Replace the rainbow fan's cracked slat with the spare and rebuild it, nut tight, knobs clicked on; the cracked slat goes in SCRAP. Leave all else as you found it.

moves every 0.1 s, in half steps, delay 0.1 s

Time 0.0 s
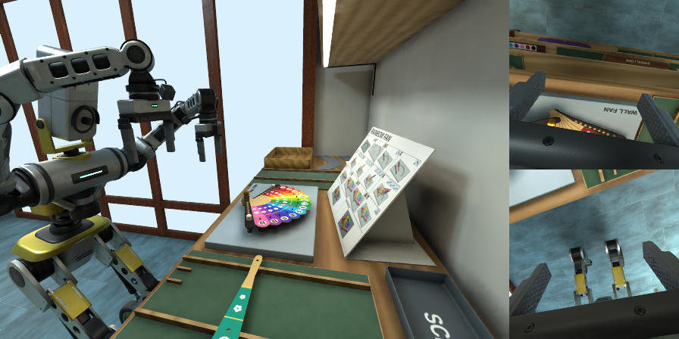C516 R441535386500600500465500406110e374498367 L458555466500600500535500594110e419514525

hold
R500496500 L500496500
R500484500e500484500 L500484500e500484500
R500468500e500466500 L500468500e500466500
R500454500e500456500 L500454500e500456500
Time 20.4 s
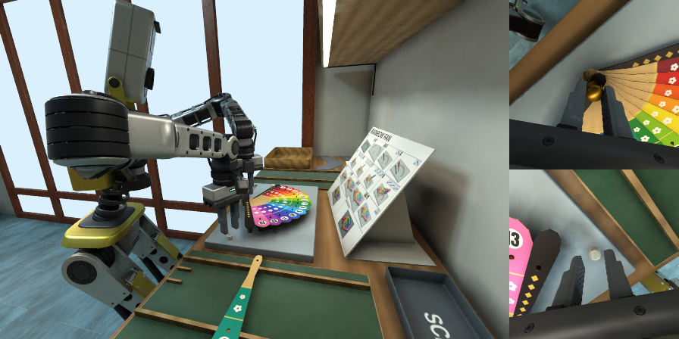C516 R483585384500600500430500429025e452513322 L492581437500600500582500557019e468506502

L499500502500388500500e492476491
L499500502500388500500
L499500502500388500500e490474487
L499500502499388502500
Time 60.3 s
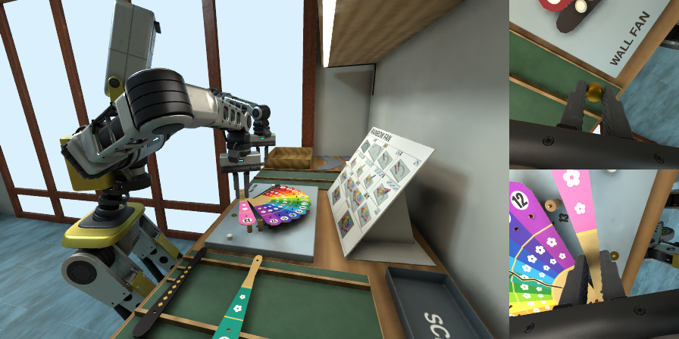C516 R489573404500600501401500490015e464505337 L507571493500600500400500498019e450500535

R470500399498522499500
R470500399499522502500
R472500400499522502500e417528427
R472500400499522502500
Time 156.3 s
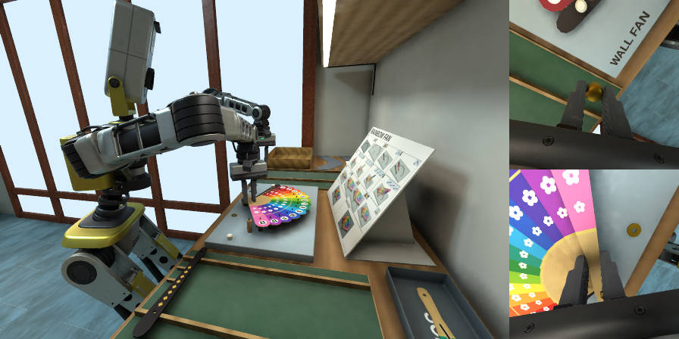C516 R495584426500600500404500474017e477513358 L507571493500600500400500498019e450500535

hold
R500496500
R500478497
R495462490e489476488
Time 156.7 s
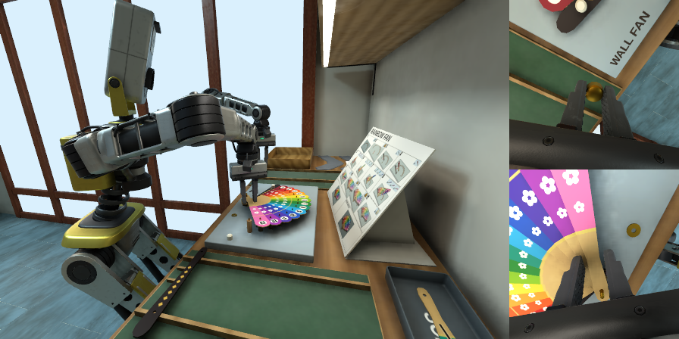C516 R495583425500600500404500474024e477512357 L507571493500600500400500498019e450500535

R483460465500508500500e479474463
R471468436500516500500e466480435
R460482414500520500500e455492414
R455494404500522500500e445502407
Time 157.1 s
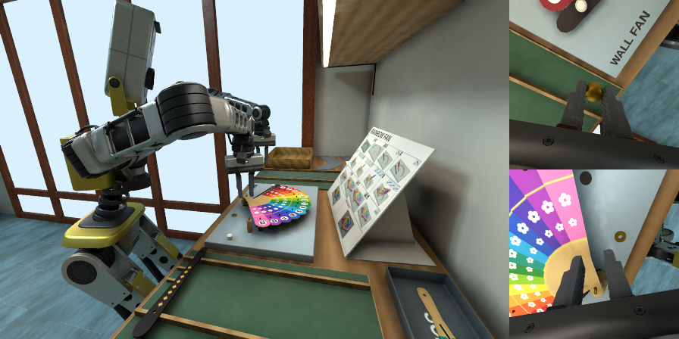C516 R490575416500600500402500481024e470508345 L507571493500600500400500498019e450500535

R455500402500522500500e437508407
R455502402500522500500
R455502402499522502500
R455500402499522502500
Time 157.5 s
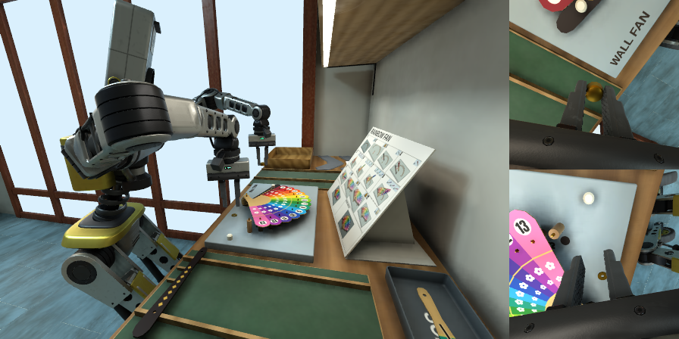C516 R481575395501600500400501497024e455511325 L507571493500600500400500498019e450500535

R455500402499522502500
R453502400499522502500
R453506400499524502500
R457512406499524502500
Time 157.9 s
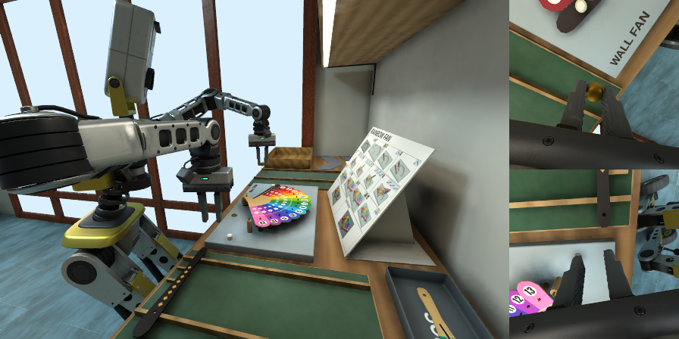C516 R471576374500600501401500514024e432523310 L507571493500600500400500498019e450500535

R465534426499518502500
R477554449499510502500
R488554471
R495538488
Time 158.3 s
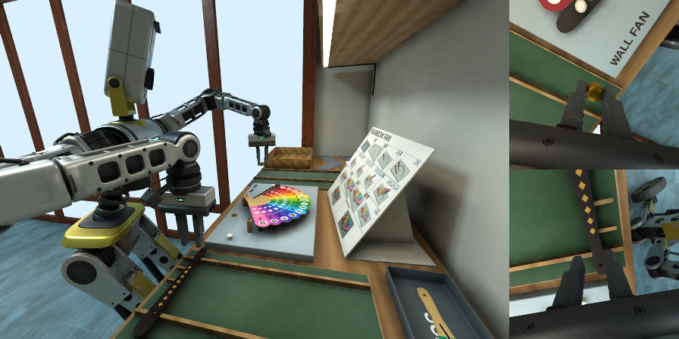C516 R465584360500600501403499525024e417532306 L507571493500600500400500498019e450500535

R500520497498500499500
hold
hold
hold
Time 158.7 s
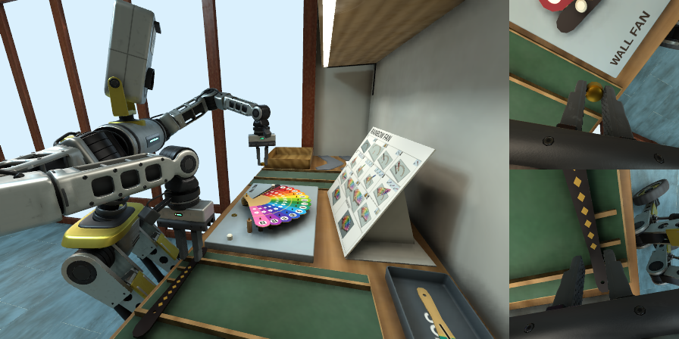C516 R464587360500600500403500525024e416533306 L507571493500600500400500498019e450500535

R500514500
R502528501
R500528500
R500518500
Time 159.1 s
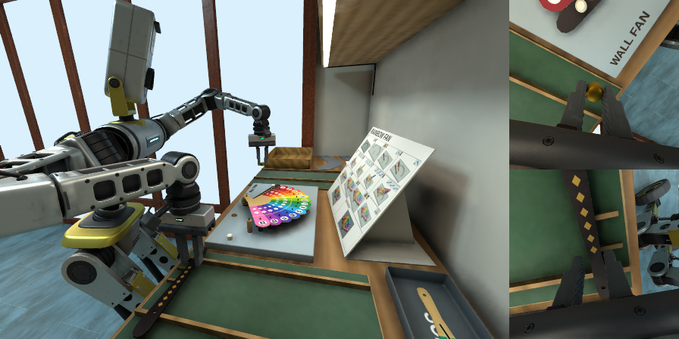C516 R464592360500600500403500525024e417533306 L507571493500600500400500498019e450500535

R500508500
hold
hold
R500500500500500500476
hold
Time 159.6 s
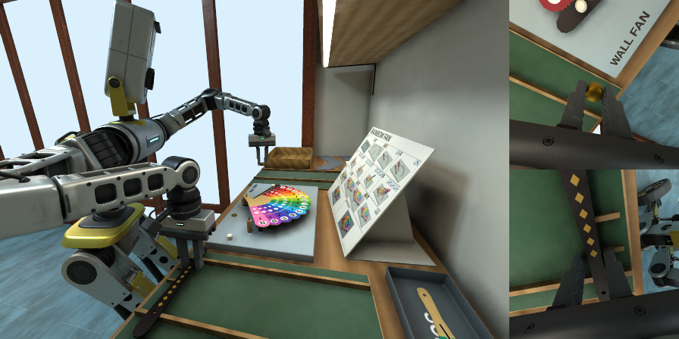C516 R464593360500600500403500525024e417533306 L507571493500600500400500498019e450500535

hold
hold
hold
hold
R500480500
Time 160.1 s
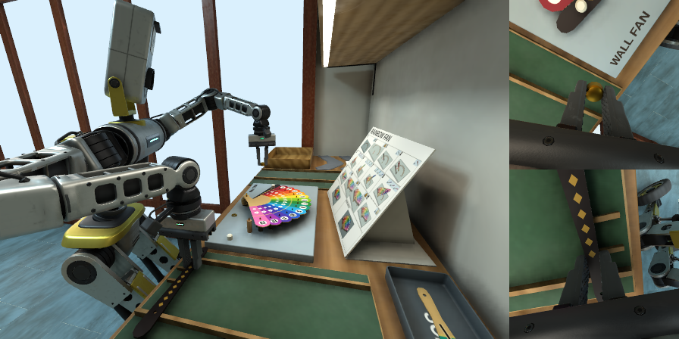C516 R464593360500600500403500525015e417533306 L507571493500600500400500498019e450500535

R500454503
R504430508
R509418521
R521430547500494500500
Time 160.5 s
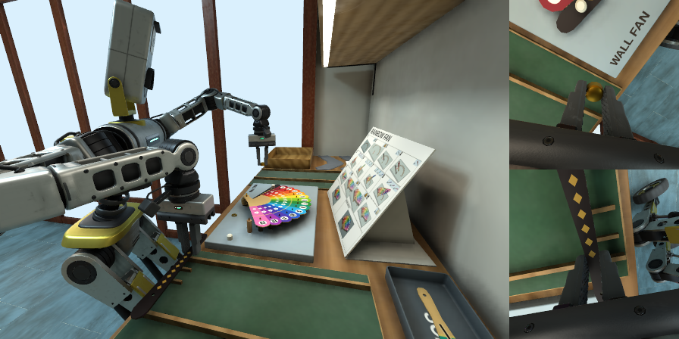C516 R465579362501600500403501525015e420531306 L507571493500600500400500498019e450500535

R533452575500486500500e596432526
R540476592500484503500e612420545
R544492597500484500500e610426559
R544500600501484498500
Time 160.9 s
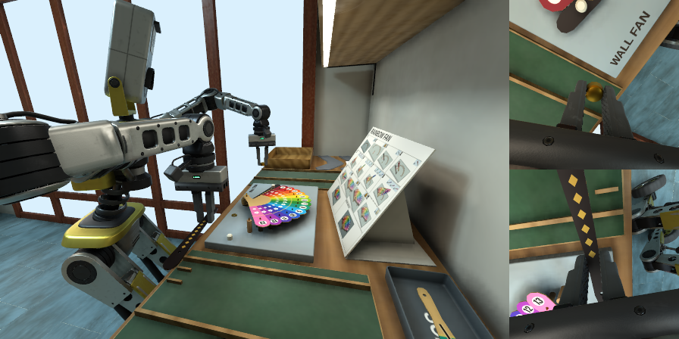C516 R473573380500600499401500514015e442516315 L507571493500600500400500498019e450500535

R545500601501484498500
R545502601503486500500
R544502600503486500500
R544500600503484500500e570480591
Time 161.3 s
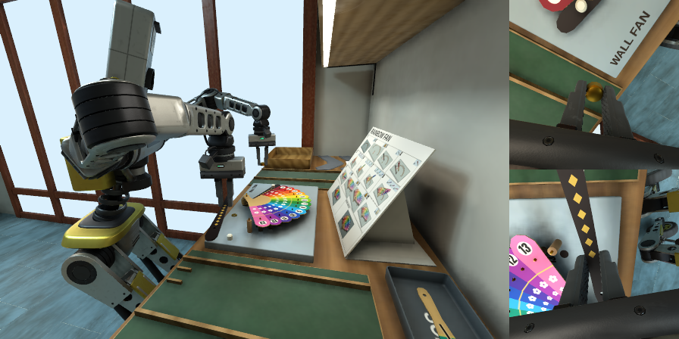C516 R482573401500600500400500503015e461508333 L507571493500600500400500498019e450500535

R544502600500484500500e563484595
R542504596500484500500e555492593
R540508586501486498500
R528520560501490498500
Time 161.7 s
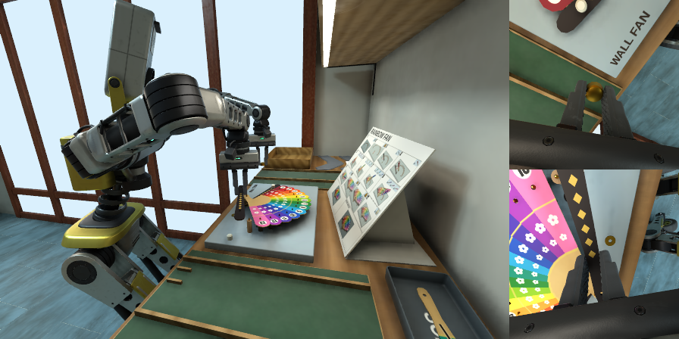C516 R491573421500600499400499492015e473506352 L507571493500600500400500498019e450500535

R515534531
R507532511
R503522503
R501510498
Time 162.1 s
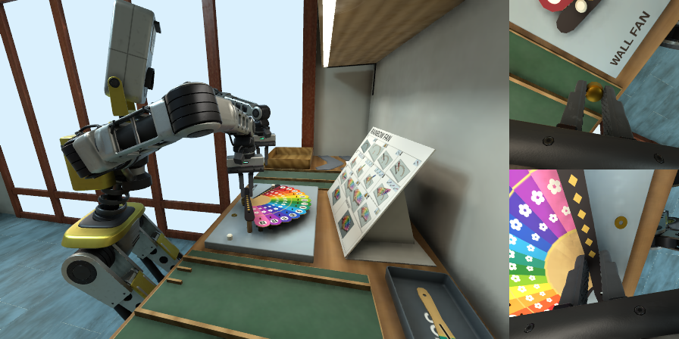C516 R493579425500600500400500490015e476509357 L507571493500600500400500498019e450500535

hold
hold
hold
R500502500
R500504500
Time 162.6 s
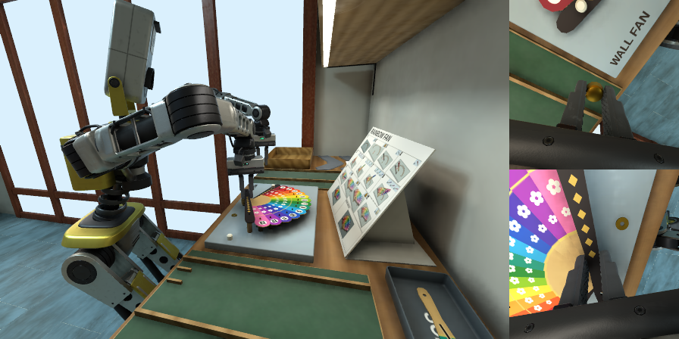C516 R493580425500600500400500490015e476509357 L507571493500600500400500498019e450500535

R500506500
R500508500
R500510500
R500510500
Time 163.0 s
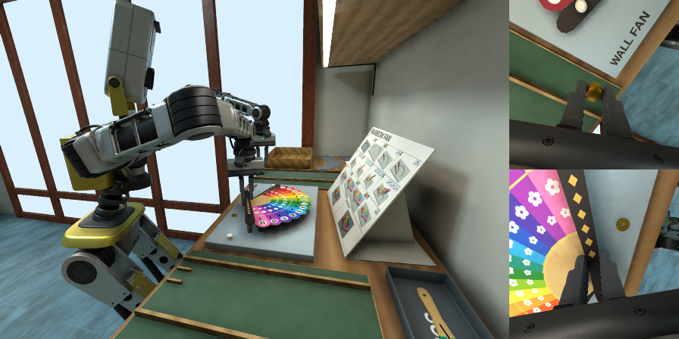C516 R493581425500600500400500490015e476510357 L507571493500600500400500498019e450500535

R500510500
R500510500
R500508500
hold
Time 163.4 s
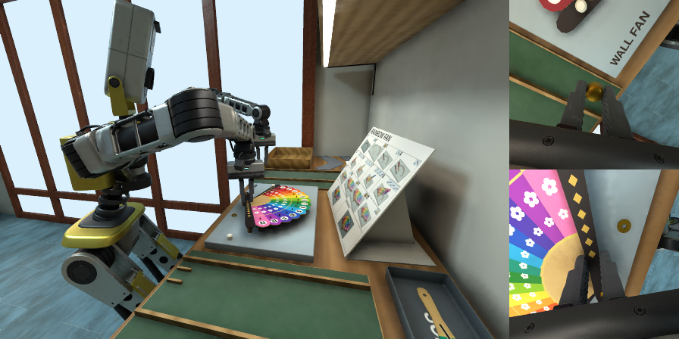C516 R493583425500600500400500490015e476511357 L507571493500600500400500498019e450500535

hold
hold
R500500500500500500510
R500500500500500500509
hold
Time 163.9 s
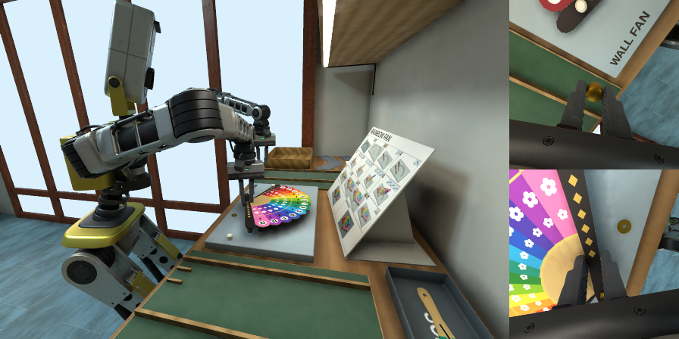C516 R493583425500600500400500490025e476511357 L507571493500600500400500498019e450500535

hold
R498488499
R494468498
R478462486501500498503
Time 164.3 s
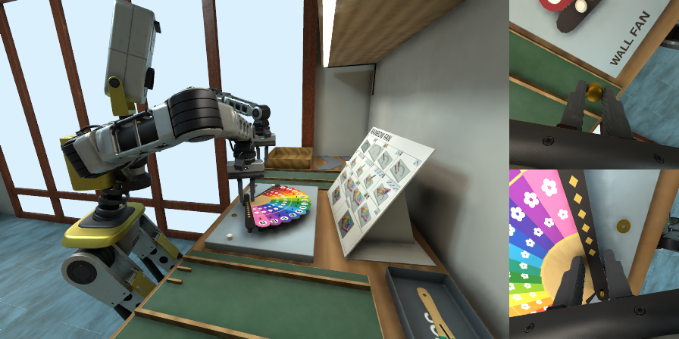C516 R492580425500600500400500490024e476510356 L507571493500600500400500498019e450500535

R452474470500502500503
R445504466
R461542478e494510479
R481560489e504518495
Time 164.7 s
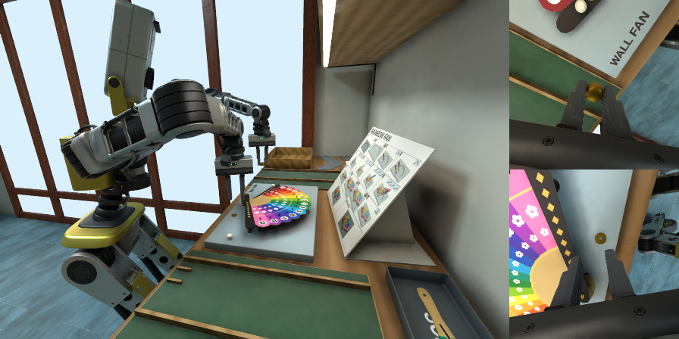C516 R483581419500600500400500491027e473509350 L507571493500600500400500498019e450500535

R493552496
R498530499
hold
R500502500
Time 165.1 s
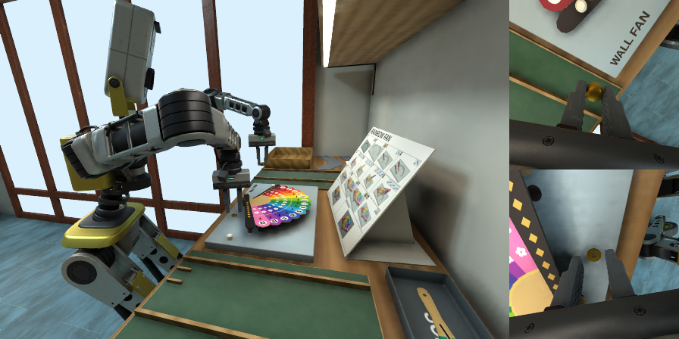C516 R482589418500600500400500491027e474512350 L507571493500600500400500498019e450500535

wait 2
R500508500
R500514500
R502516501
R502514501
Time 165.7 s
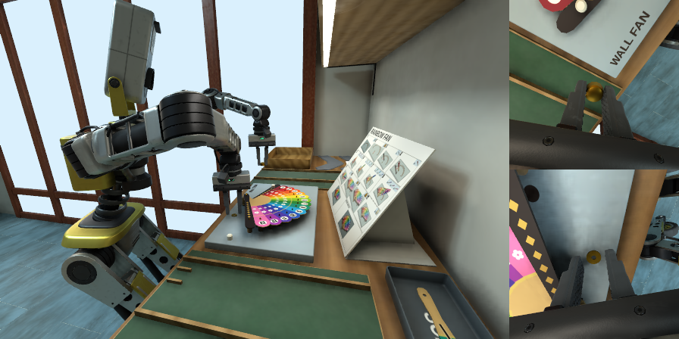C516 R482590418500600500400500491027e475513351 L507571493500600500400500498019e450500535

R500510500
hold
R500502500
R500502500500500500473
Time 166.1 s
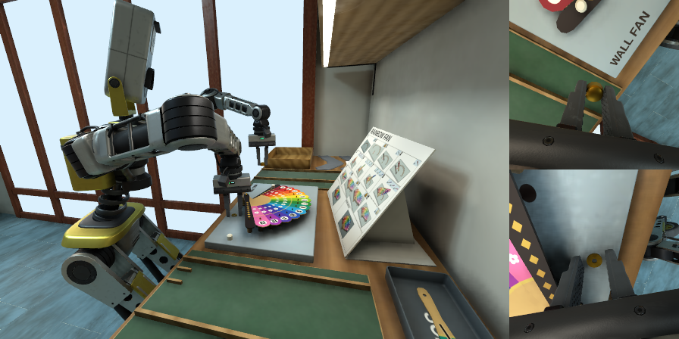C516 R482592418500600500400500491027e475514351 L507571493500600500400500498019e450500535

hold
hold
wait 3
R500486500
R500464500
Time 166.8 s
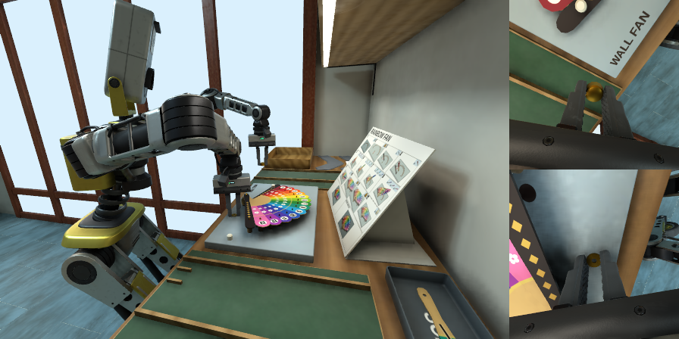C516 R482592418500600500400500491016e475513351 L507571493500600500400500498019e450500535

R500440500
R502430504
R517442530
R532466558
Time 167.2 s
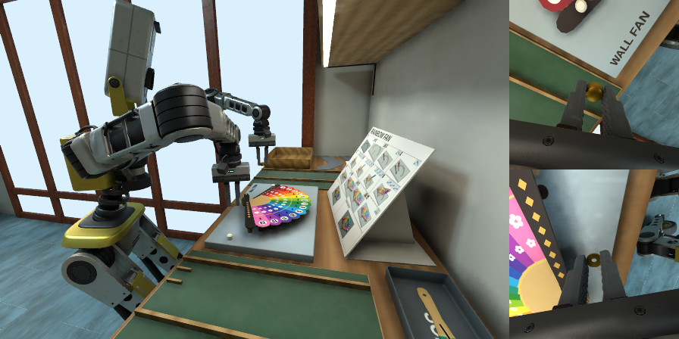C516 R483579419500600500400500491016e473508351 L507571493500600500400500498019e450500535

R537486571e523492572
R536498569e520498569
R527506552e514504551
R517514533
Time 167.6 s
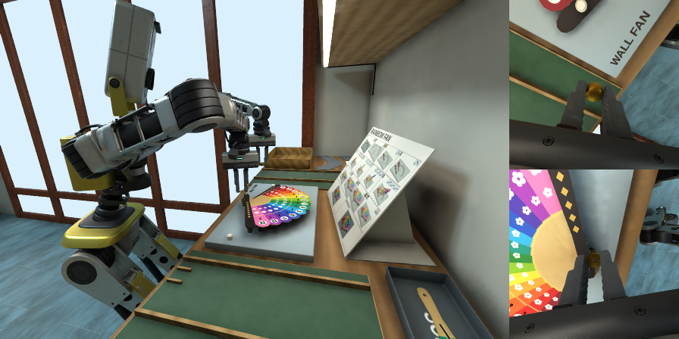C516 R490577434500600499400500491016e477507366 L507571493500600500400500498019e450500535

R508516515
R503514505
R500508500
hold
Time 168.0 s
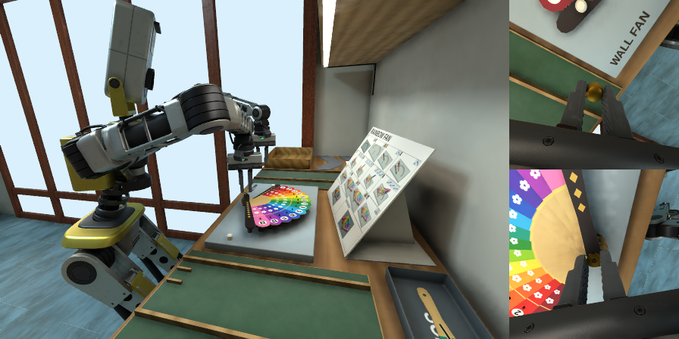C516 R492580437500600500400500491016e478509368 L507571493500600500400500498019e450500535

hold
hold
R500502500
hold
R500506500
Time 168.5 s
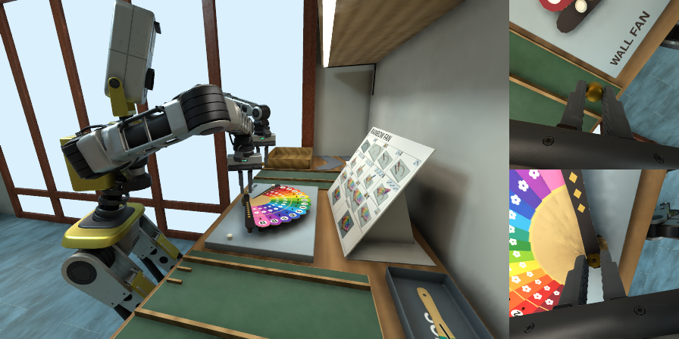C516 R492580436500600500400500491016e478509368 L507571493500600500400500498019e450500535

R502510501
R500512500
R500512500
R500510500
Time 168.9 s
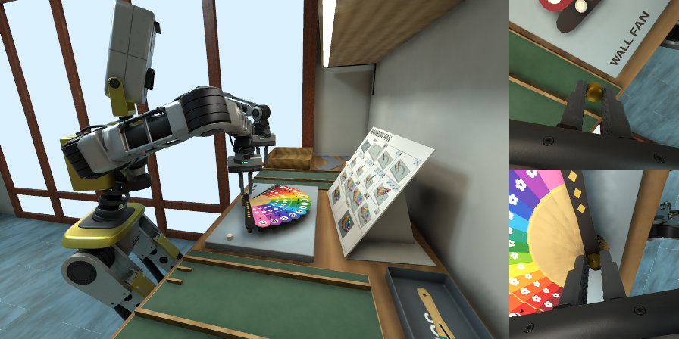C516 R492582437500600500400500491016e479510368 L507571493500600500400500498019e450500535

hold
hold
hold
R500500500500500500511
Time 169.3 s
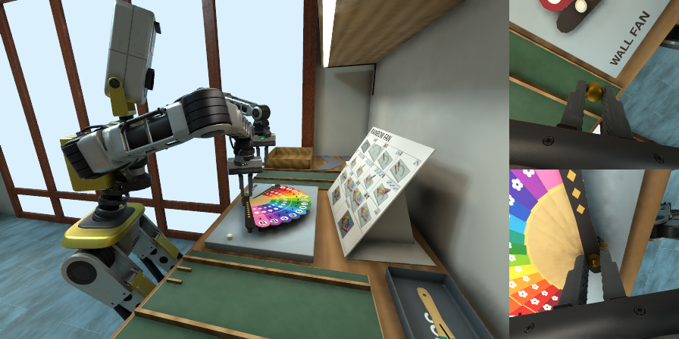C516 R492583437500600500400500491016e479510368 L507571493500600500400500498019e450500535

hold
hold
hold
R500492497
R499474492
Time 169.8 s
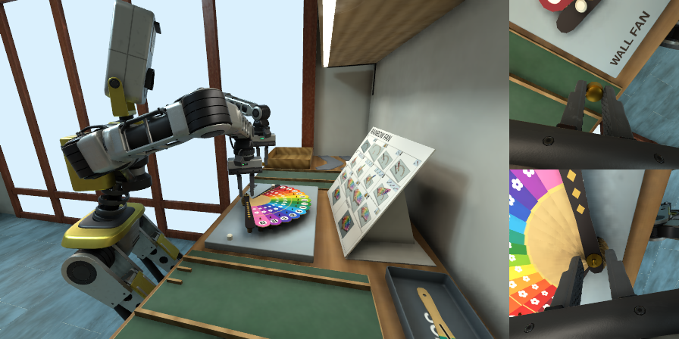C516 R492583437500600500400500491027e479510368 L507571493500600500400500498019e450500535

R495464478501494498500 L496500492
R491474455500482500500 L492500472
R487488432500472500500 L486498449
R487496416500466500500 L480498428
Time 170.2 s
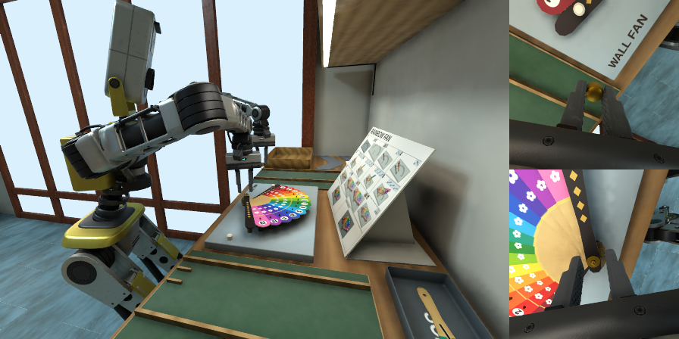C516 R491577430500600500402500483027e476508358 L506571489500600500400500498019e452499533

R485498409500464500500 L476498414e522482456
R484500408499464502500 L474500404e524480447
R484500408499464502500 L472498400e525482443
R484500408500464500500 L472500400e526486435
